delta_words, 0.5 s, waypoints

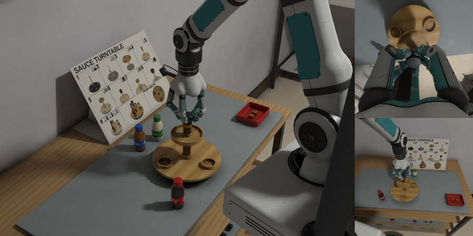R 34 719 1111, 0 100 -1, 100 0 -9, 31, tips 0 -23 146, 19 -13 146, 18 14 146, -9 22 147, -24 -1 146. Base. Camera 931, 0 55 84, 100 0 0

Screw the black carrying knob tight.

R right 0 cw 1 open 13t500493499i508500500m503509500r492506500l493495500 B500500500
